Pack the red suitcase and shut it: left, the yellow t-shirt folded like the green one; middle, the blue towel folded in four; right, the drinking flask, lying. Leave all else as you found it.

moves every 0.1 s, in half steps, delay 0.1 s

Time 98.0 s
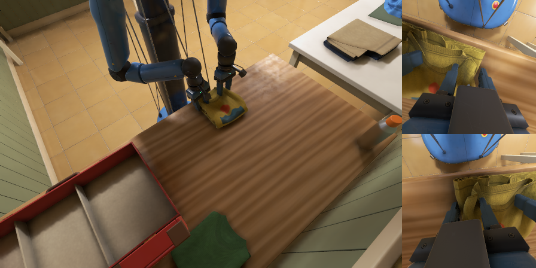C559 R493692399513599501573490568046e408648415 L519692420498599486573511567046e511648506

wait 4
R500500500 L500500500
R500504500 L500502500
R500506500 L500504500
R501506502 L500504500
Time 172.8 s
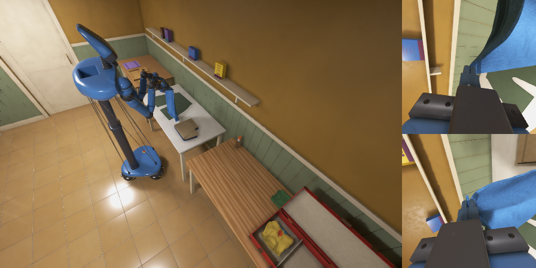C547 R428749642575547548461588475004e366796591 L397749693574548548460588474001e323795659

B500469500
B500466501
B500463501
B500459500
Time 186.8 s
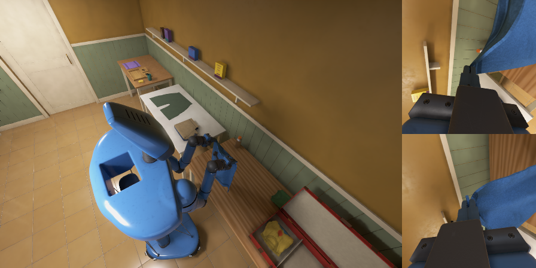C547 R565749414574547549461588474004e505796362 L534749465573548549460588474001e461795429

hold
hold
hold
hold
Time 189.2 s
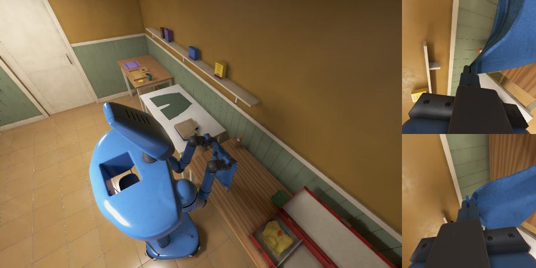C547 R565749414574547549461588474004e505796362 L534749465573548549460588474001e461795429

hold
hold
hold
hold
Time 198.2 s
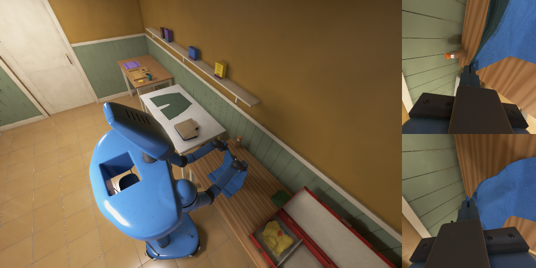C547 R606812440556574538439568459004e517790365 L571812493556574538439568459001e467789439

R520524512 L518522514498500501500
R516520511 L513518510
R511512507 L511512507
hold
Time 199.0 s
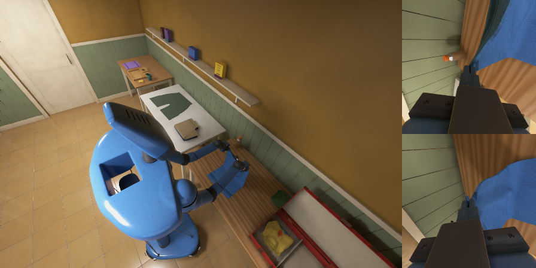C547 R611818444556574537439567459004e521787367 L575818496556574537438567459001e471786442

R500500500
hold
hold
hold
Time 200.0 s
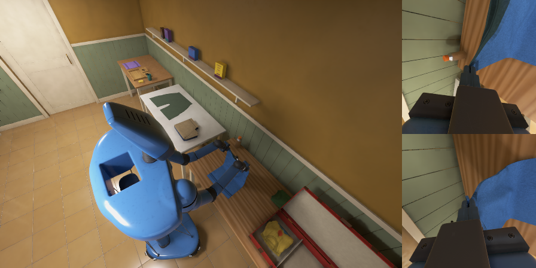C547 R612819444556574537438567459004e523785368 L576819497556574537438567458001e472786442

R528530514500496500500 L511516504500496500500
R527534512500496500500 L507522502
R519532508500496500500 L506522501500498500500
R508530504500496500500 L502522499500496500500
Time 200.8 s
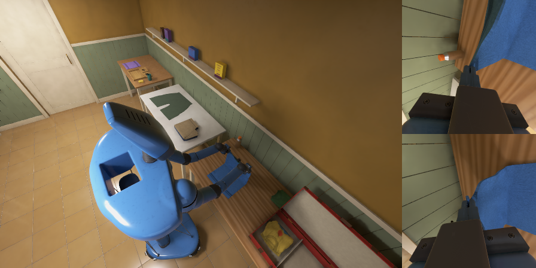C547 R619832447553575540440567456004e528780371 L578827497553574540440567456001e473785441

R479532483 L470530478500496500500
R478530482500496500500 L469530476500496500500
R479528483499496498500 L472530476500496500500
R481528482 L474530480
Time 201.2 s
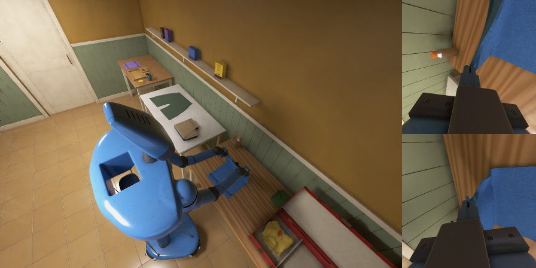C547 R615840443552574542442567453004e524785366 L571835492552574542442567454001e465791436

R481528485502498499500 L475530481502500499500
R481526485 L475530481
R478526482502500499500 L475528481502500499500
R478526482 L475526481
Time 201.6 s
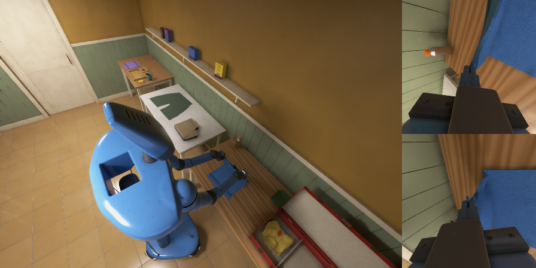C547 R611846440552574543443568454004e521789363 L566841488552573543443568454001e461794434

R476524483500500497500 L475526481502500499500
R475524481 L475528481503500498500
R476524483502500499500 L475528481
R476524483502500499500 L475528481500500497500
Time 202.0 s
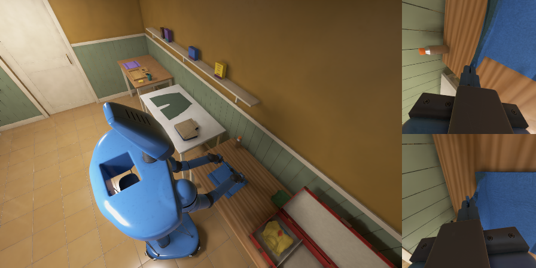C547 R605852436553572544444569454004e514794358 L560848483554572544444570455001e453798430

R475526481500498497500 L474528482
R478524482500498497500 L474528482502500499500
R478524482502500499500 L475528481502500499500
R476524483503500498500 L475528481502500496500
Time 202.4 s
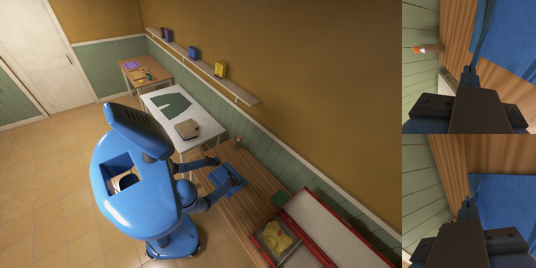C547 R601857432554571545445570455004e510796355 L555854480555571545445571456001e448800428

R476526483 L475528481
R476526483502500496500 L474530480502500499500
R478524482 L475528481503500498500
R478524482502500496500 L475528481
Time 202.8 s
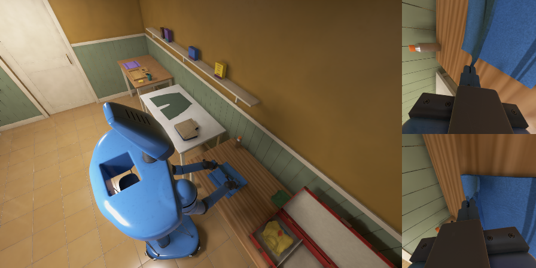C547 R595863428556569546446572456004e506799351 L549860475556569546446572457001e442802425

R476524483 L475528481502500499500
R476524483503500498500 L475528481503500498500
R477524480 L475528481
R477524480502500496500 L475528481500500497500
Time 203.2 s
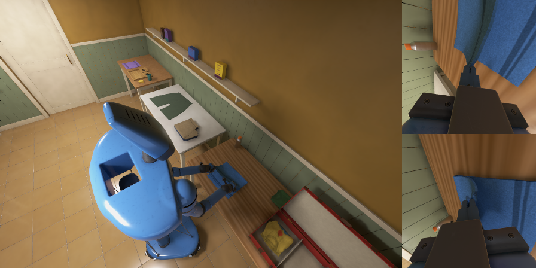C547 R590869425557567547447574458004e501801347 L544867471557567547447574458001e437803423

R476526483 L475528481502500496500
R476526483502498496500 L475528481
R476524483 L476528483502500499500
R481518485502500499500 L479522486502500499500
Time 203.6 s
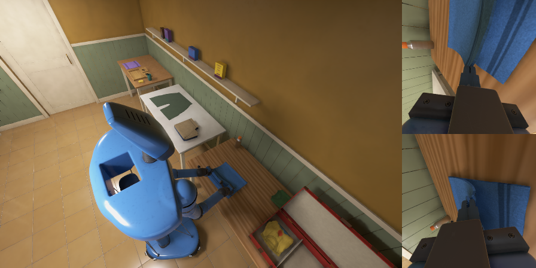C547 R585874420558566548449576458004e497802344 L539873467559565548449576459001e432804421

R487512490502500499500 L487514490
R494506495 L494508495
hold
hold
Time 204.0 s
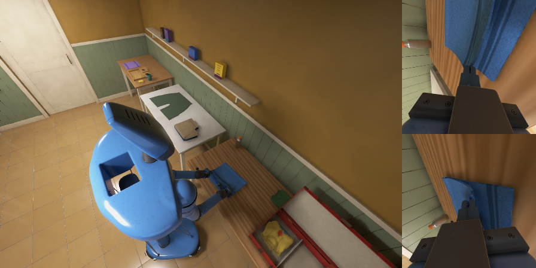C547 R582878418559565549450576459004e495803342 L535877465559565548449576460001e430804421

hold
hold
hold
R496504498 L495504496
R494508495 L492510493500498497500
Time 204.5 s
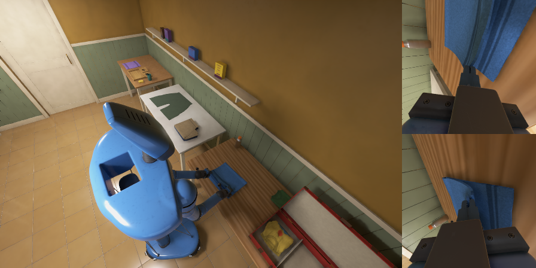C547 R582878418559565549450576459004e495803342 L535877465559565548449576460001e430804421

R490514490 L488514491
R486518488 L486518488500500500500
R486518488502500499500 L485520487
R486518488 L485520487
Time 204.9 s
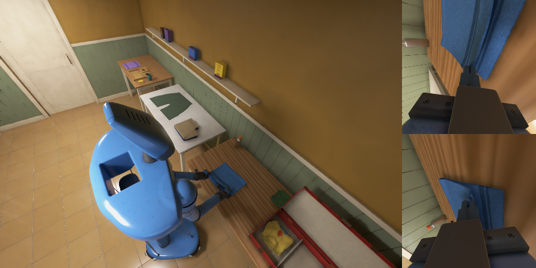C547 R580881416559565549450576459004e494803341 L533881463559564549450577460001e429804420

R486518488 L485520487
R486518488 L486520488
R490516490 L487516490499500498500
R492510493 L491512492
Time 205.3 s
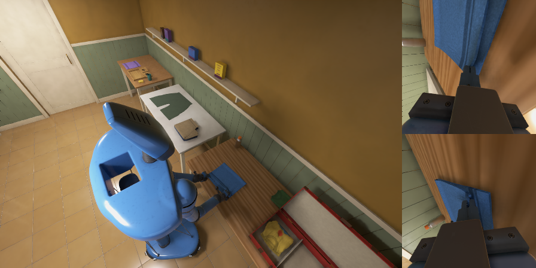C547 R576886413559564549450577460004e493804340 L529886460560564549451577460001e428805420

R496504498 L495506496
hold
R500500500
hold
R500500500499502498518 L500500500500500500521
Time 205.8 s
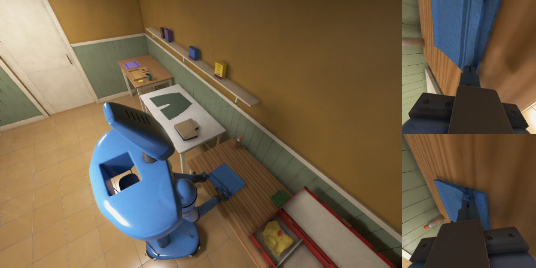C547 R576886413559564549450577460004e493804340 L528886459560564549451577459001e428805420

R500498500 L500498500
R500496500 L500496500
L500496500
R498500497 L500496500
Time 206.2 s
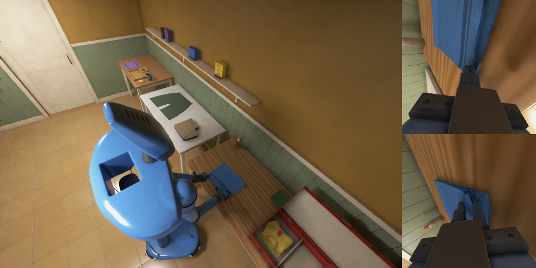C547 R576886413560564548450577460022e492804340 L528886459560564548451577459001e427805420

R499498498 L500496500
R499498498 L499496498
R496498495 L495498496
R491496492 L489496493
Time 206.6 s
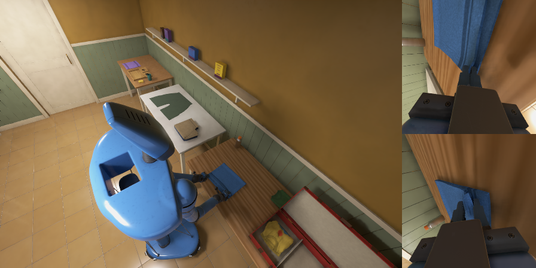C547 R576885413560564548450577460022e491804339 L528885459560564549451577459019e426805419

R483492488 L483492485
R476488483 L478488482
R473480478 L474480480
R473470478 L474470477
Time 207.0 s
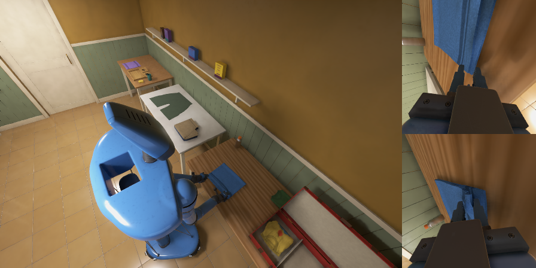C547 R572884410560564548450577459022e488804335 L525884456560564549451577459022e422805419

R479462483 L478462482
R486460488 L485462487
R492476493 L494476495
R499492498
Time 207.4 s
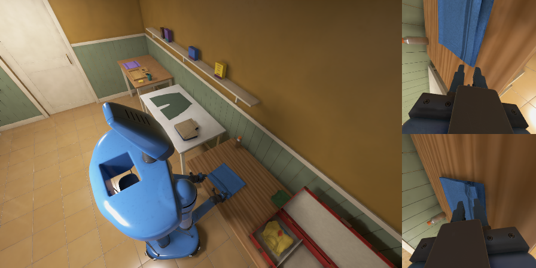C547 R567876406560564548450577459022e480805328 L520876452560564548451577459022e413804418

L501500502
hold
hold
hold
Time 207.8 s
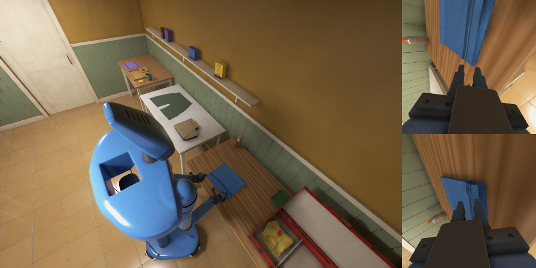C547 R567875406560564548450577459022e479805327 L520875452560564549451577459022e412804418

B500501497
R500500500 B501506490
B501512479
B502518467
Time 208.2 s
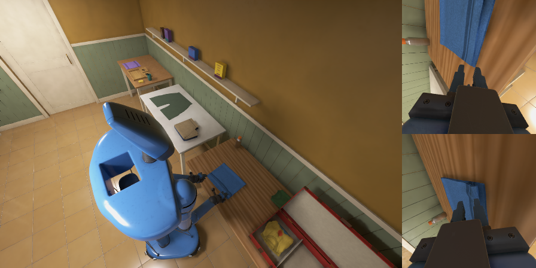C547 R567875405560564547450577460022e479805328 L521875451560564548450577460022e413804419

B503523457
B505528448
B505532440
B506535434
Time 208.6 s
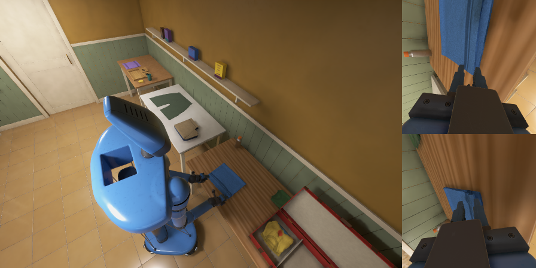C547 R568875397566564539445577467022e470805331 L527875449566564540446577467022e416804430

B506537429
B507539425
B507540424
B507540425
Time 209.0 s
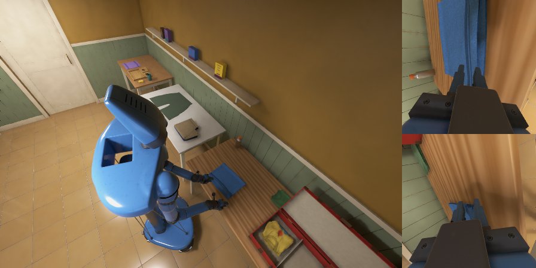C547 R565875382573564524439577480022e455805340 L537875442573564524440577479022e425804448

B507539427
B506537430
B505534435
B505530442
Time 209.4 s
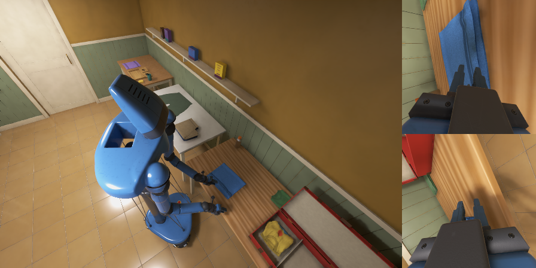C547 R559875368577564505436577496022e441805355 L547875433577564505436577495022e441804468

B504526451
B503521460
B502516470
B501510481
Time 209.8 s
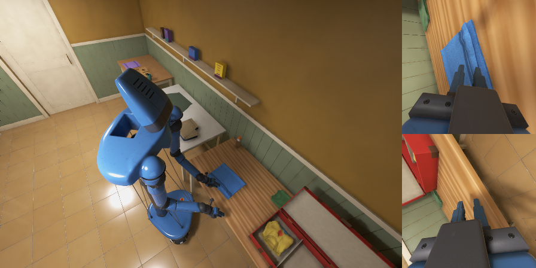C547 R555875360577564494436577504022e437805362 L551875426577564495436577504022e449804474

B500504492
hold
hold
hold
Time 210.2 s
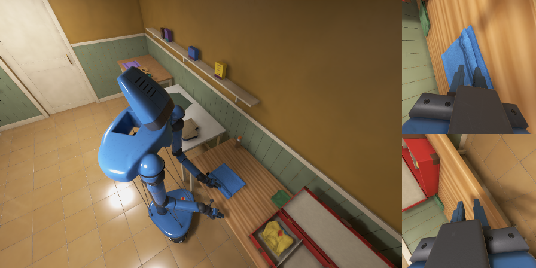C547 R553875358576564492436577506022e435805365 L552875424577564492436577506022e452804476

hold
Re496508501 Le497506502
L501498502
R500498500e493516501 Le494516505
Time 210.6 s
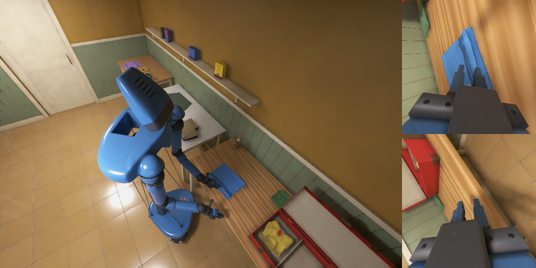C547 R553876358576564492436577506022e435806365 L552876424577564492436577506022e451805476

Re490520500 Le492520506
Re490524500 Le492524506
Re490524500 Le492524506
Re490528500 Le492526506
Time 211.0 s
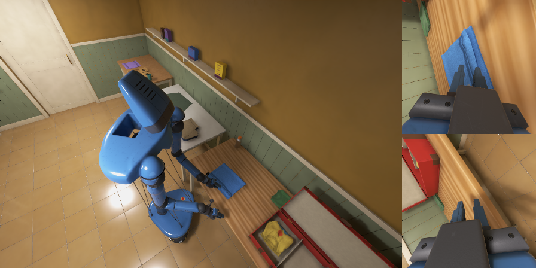C547 R553875358576564492436577507022e433811365 L552875424577564492436577506022e450810478

Re490530500 Le492530506
Re490532500 Le492532506
R500498500e490536500 L500498500e492534506
Re490538500 Le492536506
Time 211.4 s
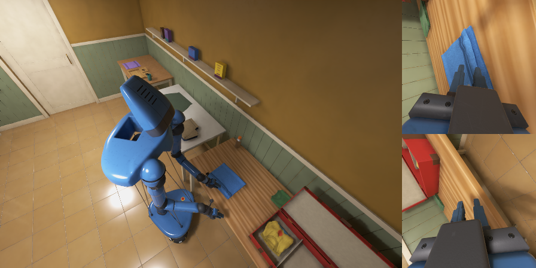C547 R553875358576564492436577506022e431816365 L552875424577564492436577506022e449816479

R500498500e490538500 Le492538506
Re493538501 Le494538505
Re494538499 Le495538504
Re496538501 Le497538502
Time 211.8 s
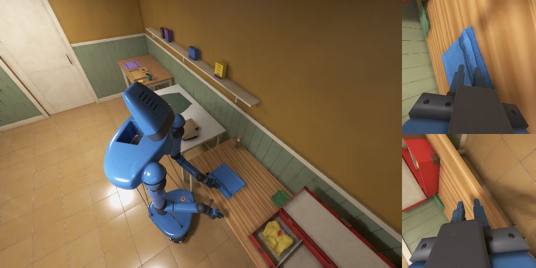C547 R553875358576564492436577507022e429825365 L552875424577564492436577506022e447824480

Re497538500 Le497538502
Re497538500 Le497538502
Re498538501 Le498538501
Re500538500 Le498538501
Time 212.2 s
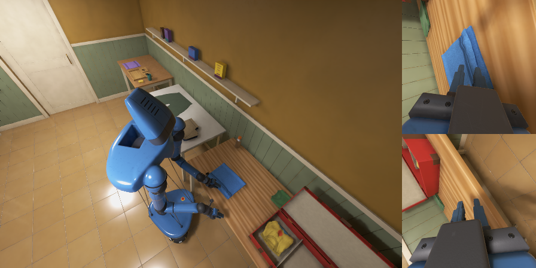C547 R553875358576564492436577506022e428833365 L552875424577564492436577506022e446832481

Re500540500 Le500538500
Re503540500 Le502540499
Re503540500 Le502540499
Re504540499 Le503540498
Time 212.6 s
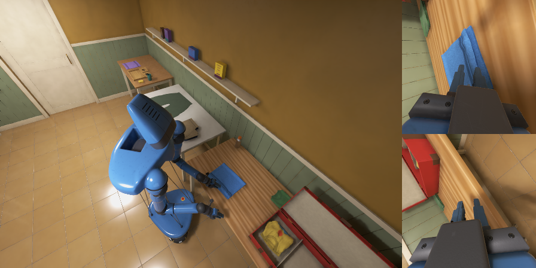C547 R553875358576564492436577507022e428842365 L552875424577564492436577506022e446841481

Re506540501 Le503540498
Re507540499 Le505540496
Re507540499 Le506540495
Re508540501 L500500500e506540495
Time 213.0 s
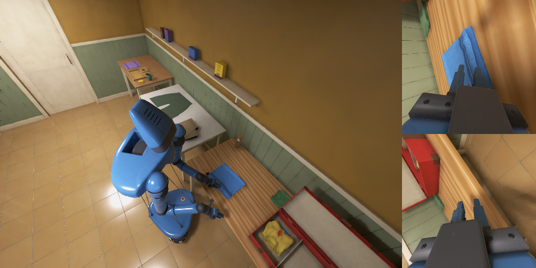C547 R553875358576564492436577506022e429851365 L552875424577564492436577506022e447850480

R500502500e508536501 Le506536495
Re507528499 Le506530495
Re507522499 Le505522496
Re506518501 L500502500e505518496
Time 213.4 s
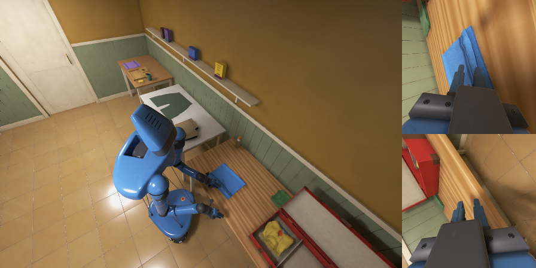C547 R553875358576564492436577506022e431859365 L552875424577564492436577506022e448858479

Re506516501 Le503516498
hold
hold
Re502506499 Le502506499
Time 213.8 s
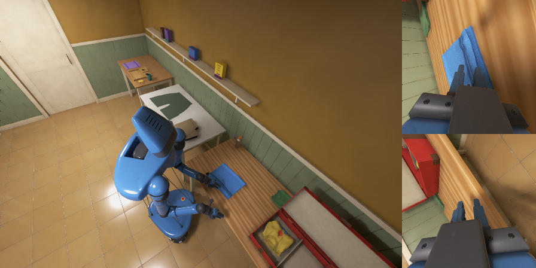C547 R553875358576564492436577506022e432862365 L552875424577564492436577506022e449861478

hold
hold
hold
hold
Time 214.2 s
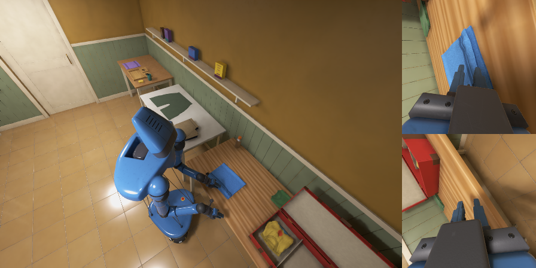C547 R553875358576564492436577506022e432863365 L552875424577564492436577506022e449862478

R503500508497494502522 L508500504501502502522
R508498517492486506500 L520498510504504505500
R514498527489480509500 L531498514505506509500
R517498535486474511500 L538498516505506514500
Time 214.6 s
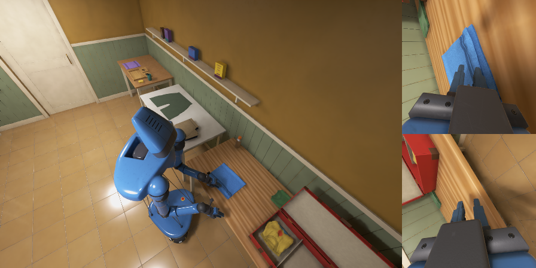C547 R554875361575566495434575499025e434863365 L555875426575566492435575509022e450862477

R518498536483472514500 L540498519508506514500
R517496535484472512500 L540496519507508512500
R515496536484470512500 L539496518507508512500
R514498535483470511500 L538498516507508512500
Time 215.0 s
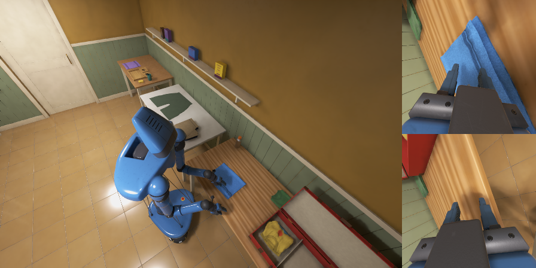C547 R558874369569573501430567475044e443863365 L564874430567574491428568516044e459863470

R515498532483472511500 L537498515507508512500
R515498532484472512500 L537498515508506514500
R515500532484472512500 L535500516508506514500
R515500532484472512500 L535500516507508512500
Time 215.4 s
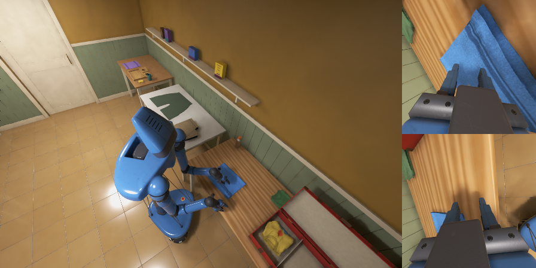C547 R561874376561579506433556451044e452862366 L573874433559581492423559524044e470862465

R513500530484472512500 L534500514507508512500
R512500529483470514500 L533498513507508512500
R511500530483470514500 L533498513507506512500
R512500529484472512500 L533500513507506512500
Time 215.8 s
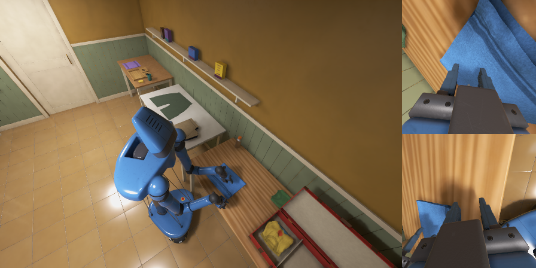C547 R564874383551585508441542430044e462860368 L580874436550586493419549532044e482860463

R511500527484472512500 L531500511507508512500
R511500527484472512500 L530500509507508512500
R511500524484472512500 L530500509507508512500
R511500524484472512500 L529500508507508512500
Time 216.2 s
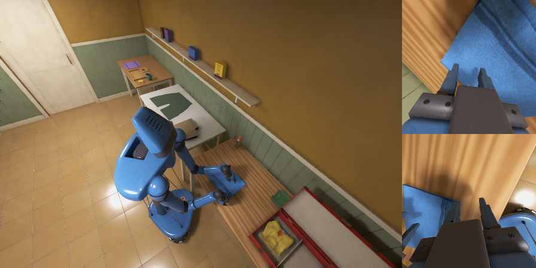C547 R567874389541591507455527415044e471857371 L587874439541591495417539540044e492856461

R508500524483472511500 L527500509507506512500
R508500524483472511500 L527500509507506512500
R510500523484472512500 L526500508507508512500
R509500521484472512500 L528500506507508512500
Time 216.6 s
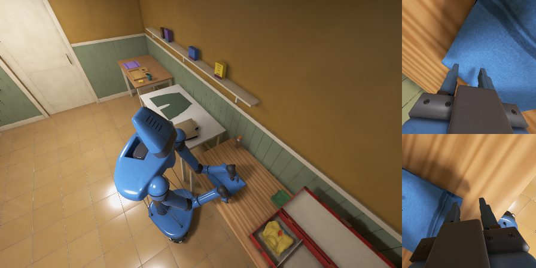C547 R569875394532595503474512404044e479853375 L594875440532595499416529546044e503851459

R508500524490468510500 L526502505509510511500
R508502524496466508500 L525502506510512510500
R508504524501466507500 L525502506510514510500
R508504524501466507500 L525504506509514508500
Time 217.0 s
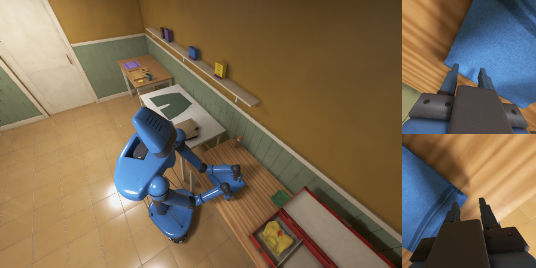C547 R571875399524597503498504400044e485849378 L600875442523597503418518555044e512845458

R507506522501466507500 L524506504511512507500
R507508522502466509500 L524508504512514509500
R509510521502468509500 L524510504512514509500
R506510521501468507500 L522510503509514508500
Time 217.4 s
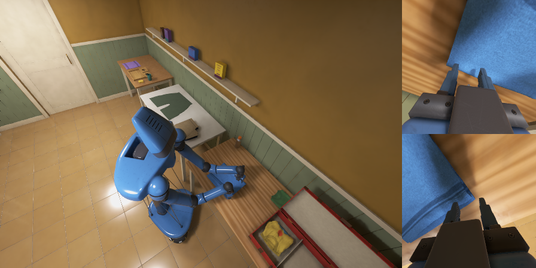C547 R573877405516598510524506403044e490845379 L605877443517598509424507565044e519838456

R506512521501466507500 L521510501509514508500
R506512521501466507500 L522512503512512509500
R505512519501466507500 L521512501512514509500
R504512518501466507500 L520512500511514507500
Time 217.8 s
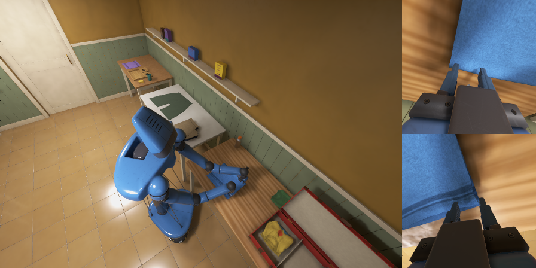C547 R575880410506599513551508414044e496840381 L611880444511598516432495573044e528828453

R504510515502472506500 L516510498506510505500
R503506510501482504500 L510506500505506504500
R500502503500492503500 L506502501504504502500
hold
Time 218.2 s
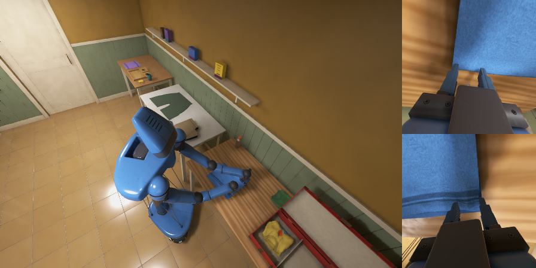C547 R576882412500599514563511423044e500837382 L614882443508598520437489577044e532823451

hold
R500500500
hold
R500500497 L501500494
R502500493 L501500489500502500500
